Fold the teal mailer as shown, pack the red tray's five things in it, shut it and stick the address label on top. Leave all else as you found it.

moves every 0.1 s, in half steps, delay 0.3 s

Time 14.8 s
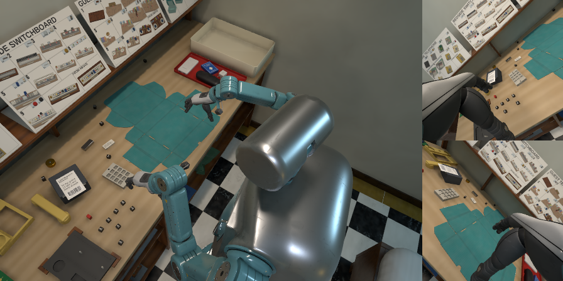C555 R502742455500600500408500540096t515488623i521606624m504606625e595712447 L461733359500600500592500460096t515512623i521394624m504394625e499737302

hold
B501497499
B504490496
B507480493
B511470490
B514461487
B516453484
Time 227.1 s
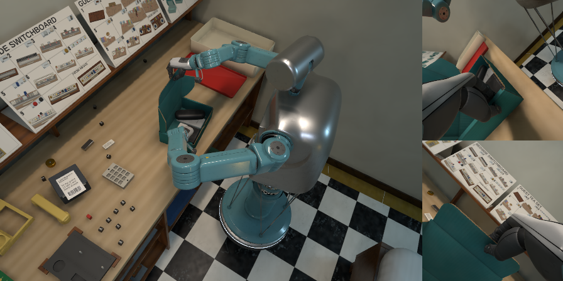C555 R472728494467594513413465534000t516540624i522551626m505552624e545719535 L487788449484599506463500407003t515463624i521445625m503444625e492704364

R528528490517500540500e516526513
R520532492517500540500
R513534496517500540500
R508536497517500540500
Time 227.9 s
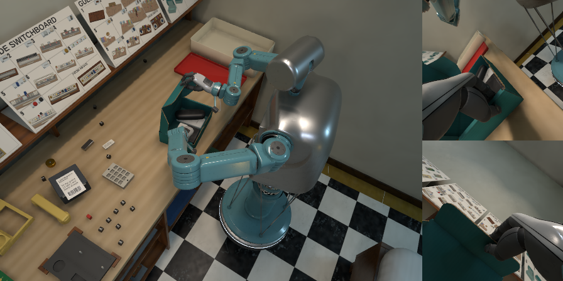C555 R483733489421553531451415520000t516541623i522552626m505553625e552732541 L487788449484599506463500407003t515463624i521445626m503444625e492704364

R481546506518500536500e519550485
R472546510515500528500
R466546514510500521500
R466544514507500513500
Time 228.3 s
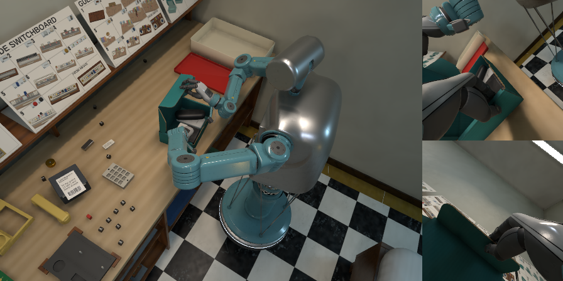C555 R482739490409519536483402508000t515540623i522552626m504553624e556743539 L487788449484599506463500407003t515463624i521445626m503444625e492704364

R478530509
R489518503501500498500
hold
hold
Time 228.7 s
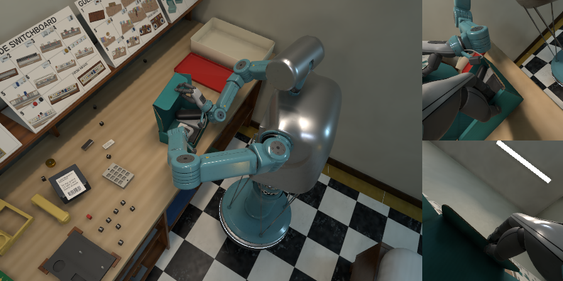C555 R476745492407502536498400501000t515539624i522551626m504552624e557747535 L487788449484599506463500407003t515463624i521445626m503444625e492704364

R503506499498500490500t503525489i497480491m501492497 Lt502475489i498519491m501509496
R508498497496500487500t501509497i499493497m500497499 Lt501491497i499507498m501503499
R511494497495500484500t500499500i500501500m500501500 Lt500501500i500499500m500499500
R512492495495502484500t500501500i500501500m500501500 Li499500500
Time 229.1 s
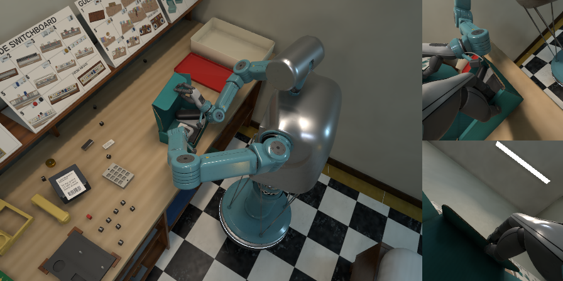C555 R476746492407501536499400501000t515539624i522551626m504552624e557748534 L487788449484599506463500407003t515463624i522445626m503444625e492704364

R512488495496502487500t500500499m500501500 L498498499i500500499
R509486496496500487500i500499500
R509486496496500487500t500496499i500502499m500503499e497488510 Lt500503499i500497499m500497499
R513486496496500487500t500496500i499504499m500504499e496488507 L500498500t500504500i499495500m500496500
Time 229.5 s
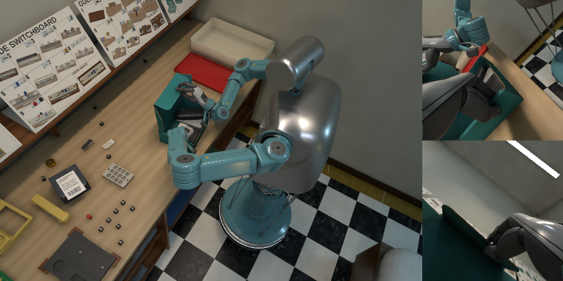C555 R478744491407511536490401504001t515537624i522554626m503554625e558747536 L487788449484599506463500407007t515465624i522443626m503442625e492704364

R520482492492500480500t500492501i499513498m500511500e499490506 Lt500510500i499489499m500490499
R528476490489500474500t500497501i499509498m500505501e499490506 L500492500t500504501i499495500m501496501
R533472488488500467500t500493501i499512498m501509501e496488503 L500458500t500507501i500493500m501493501
R537472490486498461500i500503500e494486504 L499426497500498500500t500503501i500497501m501497501
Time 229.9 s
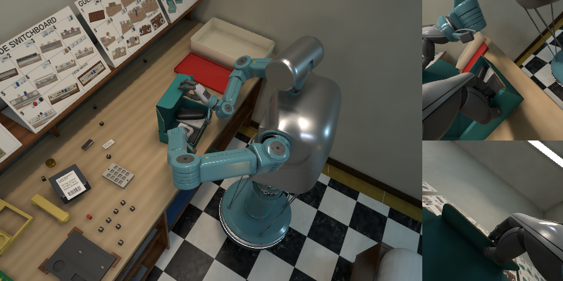C555 R481741490409521536481402507006t515535623i522556626m503557624e557745538 L487788449484599506463500407012t515467623i522440625m503440625e493704363

R537468499485492459500t500491500i500505501m501511500e499478515 L493426487501494498500t500507500i500494500m500493500
R533462515487484455500t500496500i500500501m500504500e510466534 L487444478501490494500t500501500i500499500m500499500
R527458532489476452500t500492500i500505501m500506500e528452559 L481460468503486490500t500506500i500495500m500494500
R525458544489468452500t500498500i500502500m500499500e548440577 L478470460503484490500t500501500i500499500m500499500
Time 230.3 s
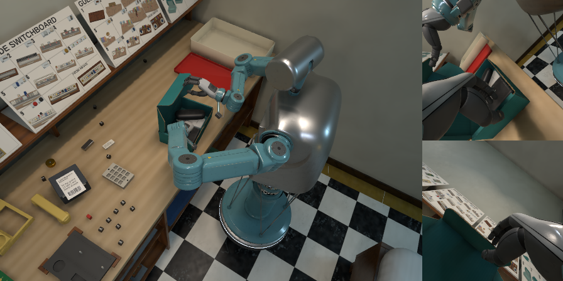C555 R488737488417545532458411516025t515528625i521569624m504567625e557742540 L487779449484599506464500407028t515474625i521432625m504432626e494699361

R519460555489462452500t500494500i500506500m500504500 L475476456502482487500t500507500i500493500m500493500
R515466562489460452500t500499500i500502500m499500500 L475476456502482487500t500501500i500499500m500499500
R507476566489460456500t500494500i500506500m500505500 L473476457504482488500t500506500i500494500m500494500
R498484571488462462500t500499500i500501500m500501500 L472476459504480488500t500501500i500499500m500499500
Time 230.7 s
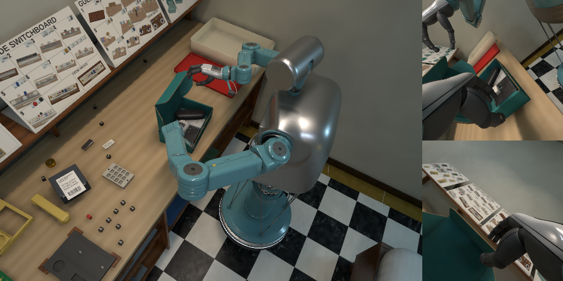C555 R495728495437577511424436511037t515521625i521572625m504573625e563732551 L483769441490599507475504403037t515479625i521427625m504427626e498697352

R489494575490466468500t500494500i500506500m500506500 L471476465501480489500t500507500i500494500m500494500
R482504579491470473500t500499500i500501500m500501500 L466474474501480489500t500501500i500499500m500499500
R479512577492470476500t500494500i500506500m500506500 L453468487503476486500t500506500i500494500m500494500
R476516573491472478500t500499500i500501500m500501500 L437460499506470480500t500501500i500499500m500499500e490486515
